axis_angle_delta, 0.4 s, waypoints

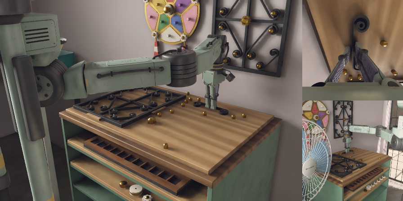R 855 -147 35, 0 0 -100, -100 6 0, 14. Base. Camera -136 -697 477, 70 62 -36, 66 -75 -2

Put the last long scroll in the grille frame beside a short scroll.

position: 0.0 0.0 0.0; gripper: 0.0
